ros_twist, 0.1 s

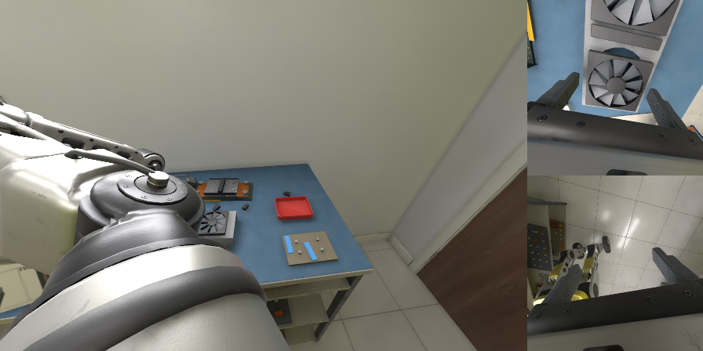R 280 -356 1143, 0 0 -100, 0 -100 0, 110. L 46 545 922, 0 0 -100, -54 -84 0, 106. Base. Head 57 36. Camera 87 74 1359, 44 68 -58, 84 -54 0

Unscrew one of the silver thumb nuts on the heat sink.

right_twist: {linear: {x: 0.000, y: 0.000, z: 0.000}, angular: {x: 0.00, y: 0.00, z: 0.00}}
right_gripper: {position: 0.110}
left_twist: {linear: {x: 0.163, y: 0.022, z: 0.029}, angular: {x: 0.00, y: 0.00, z: -1.34}}
left_gripper: {position: 0.088}
cmd_vel: {linear: {x: 0.000, y: 0.000}, angular: {z: 0.00}}
head: {pan: 0.00, tilt: 0.00}
